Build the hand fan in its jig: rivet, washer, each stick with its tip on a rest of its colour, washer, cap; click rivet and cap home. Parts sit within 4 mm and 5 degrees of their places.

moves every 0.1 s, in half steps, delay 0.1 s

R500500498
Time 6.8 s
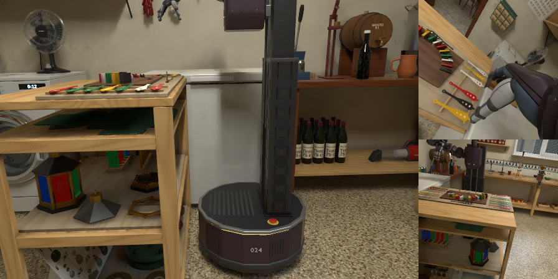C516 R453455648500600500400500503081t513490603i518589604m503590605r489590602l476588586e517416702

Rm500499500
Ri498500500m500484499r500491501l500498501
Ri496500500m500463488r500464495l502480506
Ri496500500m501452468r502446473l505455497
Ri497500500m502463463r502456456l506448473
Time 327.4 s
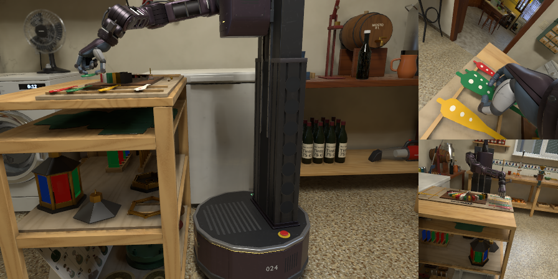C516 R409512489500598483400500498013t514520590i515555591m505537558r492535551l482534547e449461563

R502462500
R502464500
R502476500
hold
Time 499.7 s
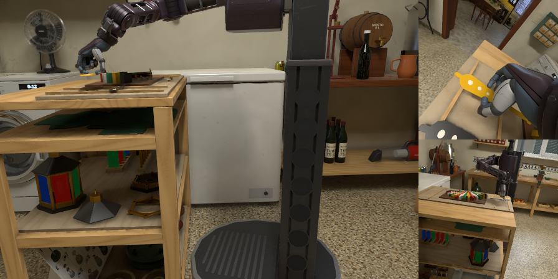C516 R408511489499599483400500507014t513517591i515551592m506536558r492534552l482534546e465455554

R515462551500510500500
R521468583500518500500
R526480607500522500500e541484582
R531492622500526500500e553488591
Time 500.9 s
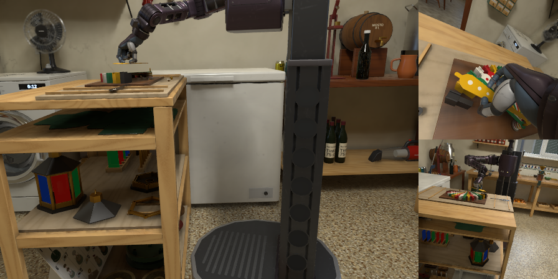C516 R422506549491598484413500549014t513517591i515551592m506536558r492535551l482534546e494450592

R505514522
hold
hold
hold
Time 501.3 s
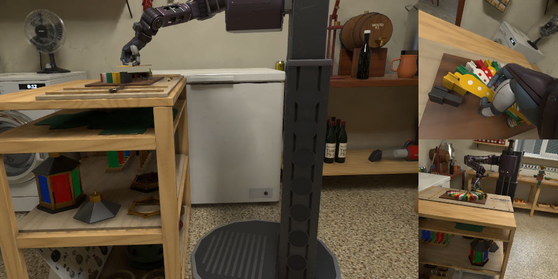C516 R423508552491598485414500551014t513517591i515551592m506536558r492535551l482534546e496451593

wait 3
R502506498
R502512496
R502516496
R500512498502500500500
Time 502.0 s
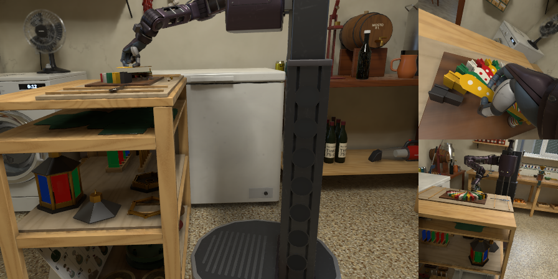C516 R423510552491598485414500551014t513517591i515551592m506536558r492535551l482534546e496452592

R500514498
R500514498
R502510498
R502504498
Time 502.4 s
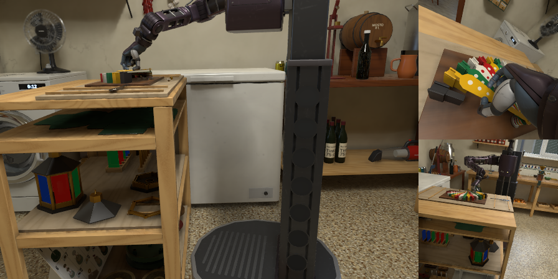C516 R423513552491599486414500551014t513517591i515551592m506536558r492535551l482534546e495454592

hold
hold
hold
R500504498
R500508498
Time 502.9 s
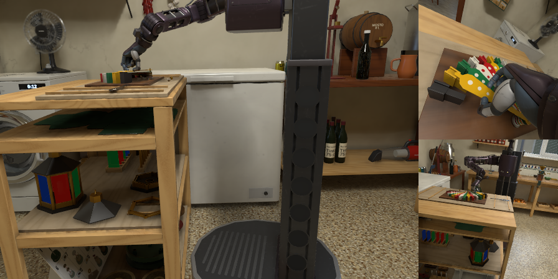C516 R423514552491599486414500551014t513517591i515551592m506536558r492535551l482534546e495454592

R502508498
hold
R502500498
hold
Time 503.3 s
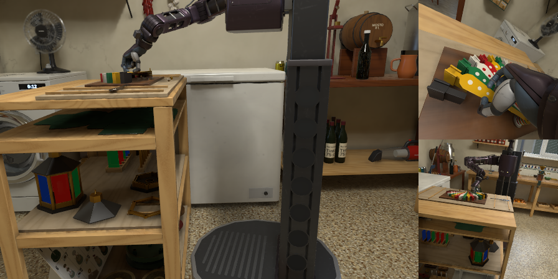C516 R423515552491599486414500551012t513518590i515549591m506536558r492535551l482534546e495455592

hold
Rt500502500
Rt500501500i500501500l500500501
Rt500498500i499508501m500500502r500499502l500499502
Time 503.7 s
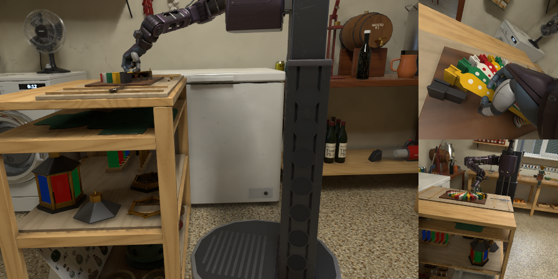C516 R423515552491599486414500551011t513519590i515548591m506536558r492535551l482534547e495455592

Rt500495500i498515501m499500504r500499504l500499503
Ri498515501l500499503
hold
Ri499505500
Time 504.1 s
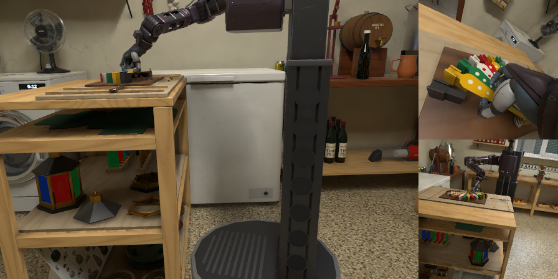C516 R423514552491599486414500551023t513514590i513564592m505536562r492534555l482533550e495455592

Rm500500501
Ri500501500
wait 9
R500496498
R500490498
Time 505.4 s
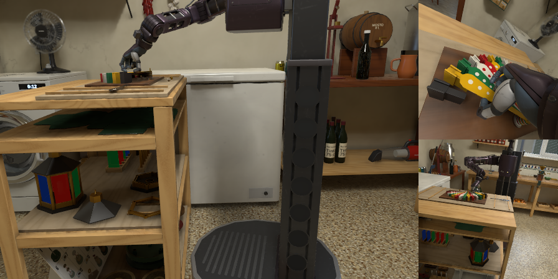C516 R423514552491599486414500551024t514514590i513565592m505536563r492534555l482533550e495454592

R500480498
R502466494500498500500
R503456488500496500500
R504462466500492500500e490480495
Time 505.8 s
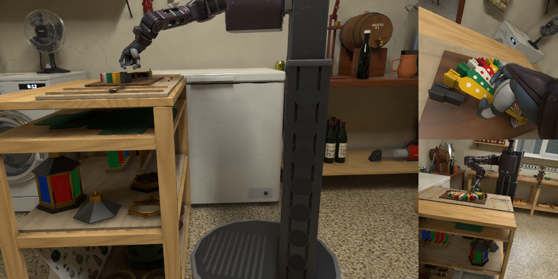C516 R423508550492599485413500549024t514514590i513565592m505536563r492534555l482533550e495452592

R504474440500486500500e477486485
R506488403500476500500e460492472
R509494377500470500500e448500459
R510498361500466500500e441502451
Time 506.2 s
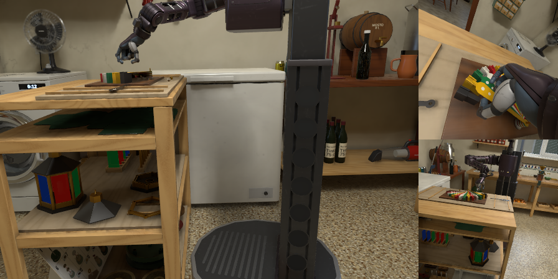C516 R424506535494599484407500537024t514514590i513565592m505536563r492534555l482533550e489450587

R510498357500464500500
R512504355498462500500
R512506355498462500500
R510522367498466500500e445518423
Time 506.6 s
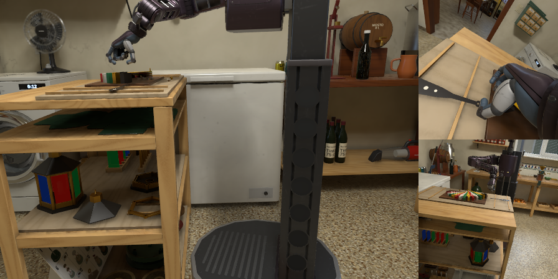C516 R426506507498599483401500513024t514514590i513565592m505536563r492534555l482533550e476452574

R509538385500472500500
R507552417500480500500
R505554446500486500500
R502546474
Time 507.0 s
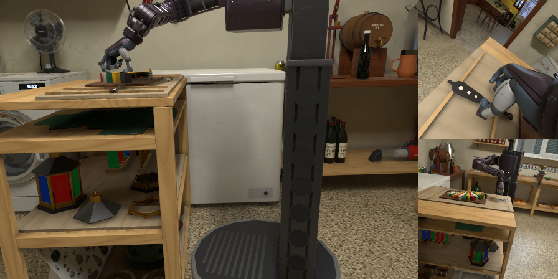C516 R428515490501599483400500498024t514514590i513565592m505536563r492534555l482533550e470458563

R501530490
R502516498
hold
hold
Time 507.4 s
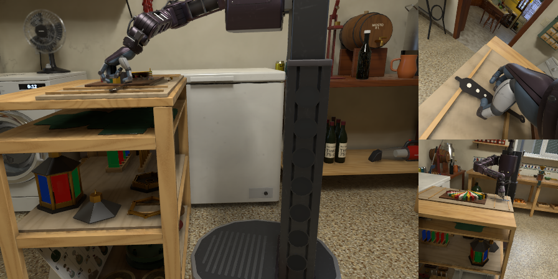C516 R428519489501598483400500497024t514514590i513565592m505536563r492534555l482533550e470462561

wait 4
R500510500500498500500t500504500i500495500
R500522500
R502526500i501495500
R502520498i501495500
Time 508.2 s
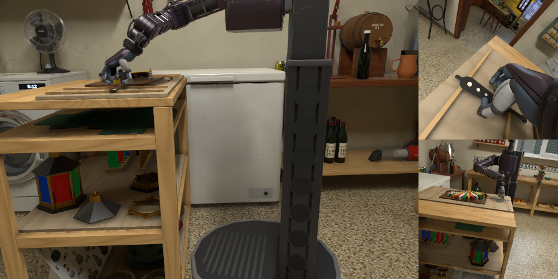C516 R428522489501598483400500496019t513517590i514561592m505536563r492534555l482533550e471464561

Rt501502500i501495500
Rt500498500i500495500
Rt500496500i501495500
Ri500495500
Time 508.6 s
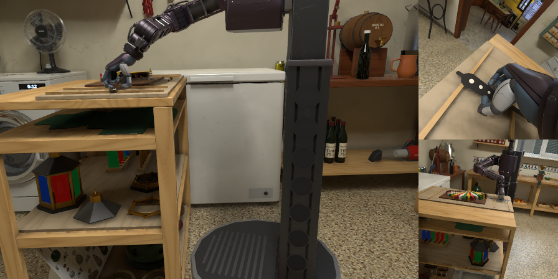C516 R428524489501598483400500496015t514518590i514555592m505536562r492534555l482533550e471464561

Ri501495500
Ri500495500
Ri501495500
Ri501495500
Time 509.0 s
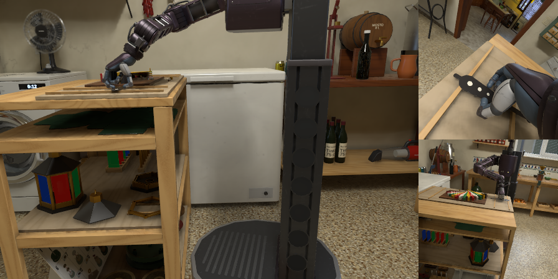C516 R428524489501598483400500496016t514515590i515550592m505536562r492534555l482533550e471464561

Rt500502500i500498499m500500499
Rt500503500m500500498r500500498l500500498
R502492498e498488504
R500482500m500500498r500500498l501500498
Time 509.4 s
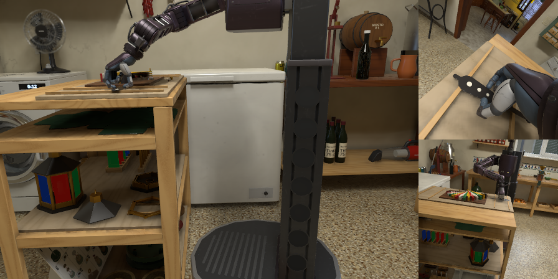C516 R428523489501598483400500496015t514516591i515550592m505536561r492534554l482533548e471464561

R500466498m500500498r500500498l501501498
R500454498
R502452498
R502458498
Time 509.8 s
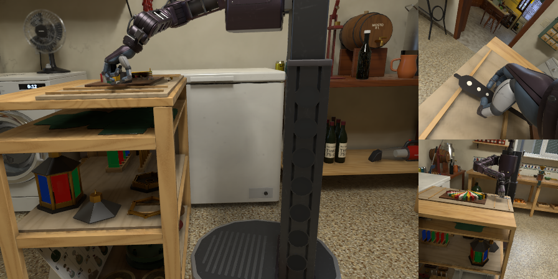C516 R428516489501598483400500496015t514516591i515550592m505536559r492534552l483534547e470459562

R502474498m500501499r499501499
R500488498
hold
hold
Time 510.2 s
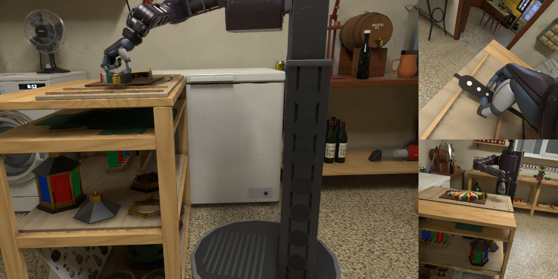C516 R428512489501598483400500496015t514516591i515550592m505537558r491534551l482534547e470457562

hold
R502492502
R503482510500502500500
R502468534500506500500e512474529
R500462562498512500500e525468551
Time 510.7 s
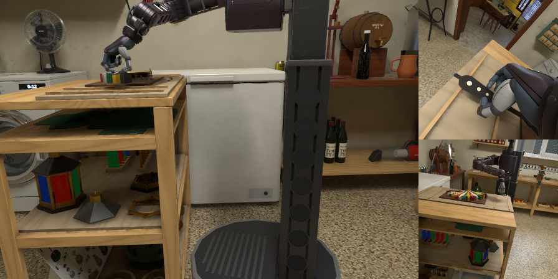C516 R428508493500598482400500499015t514516591i515550592m505537558r491534551l482534547e471455565

R500470598498518500500e544472574
R501482626498522500500e563480588
R503494646498526500500e580486595
R503498650498526500500
